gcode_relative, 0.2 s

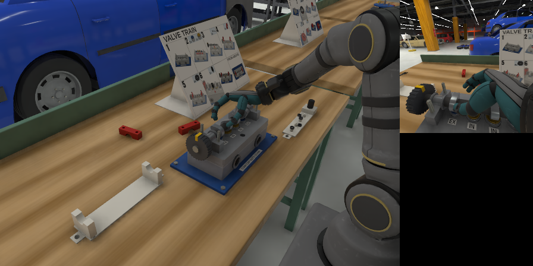R 456 -106 983, 14 73 -66, 99 -15 5, 38, tips 13 14 104, 17 65 105, 3 64 105. Base. Camera 114 477 1388, 48 -68 -56, -80 -59 3

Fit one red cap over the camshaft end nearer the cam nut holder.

G91 G1 X19.9 Y-13.2 Z15.0 A-3.9 B1.0 C-1.1 S37.8
